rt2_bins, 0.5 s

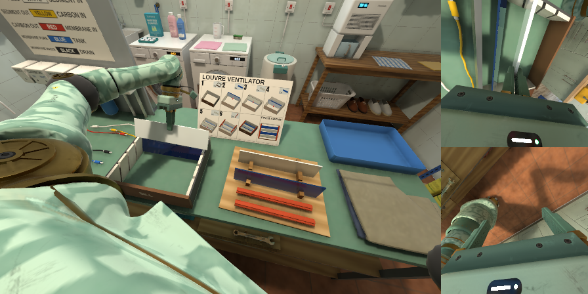R 258 -511 163, 0 0 -100, 0 -100 0, 110. L 381 488 169, -44 -18 -88, -80 -36 48, 5. Base. Head 37 49. Camera 123 47 586, 53 39 -75, 60 -80 0

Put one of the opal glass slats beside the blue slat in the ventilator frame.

0 128 128 128 128 128 128 0 123 140 118 127 131 128 255 128 128 128 128 128
